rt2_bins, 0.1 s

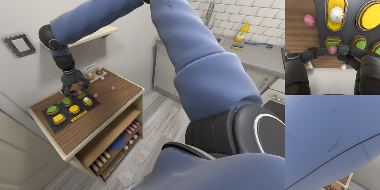R 786 -82 55, 22 3 -97, -15 99 0, 29, tips 0 -28 159, 15 24 160, -15 24 161. Base. Camera 120 -56 563, 54 -45 -71, -64 -77 0

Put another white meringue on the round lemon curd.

0 129 126 135 129 127 127 193 128 128 128 128 128 128 128 128 128 128 128 128
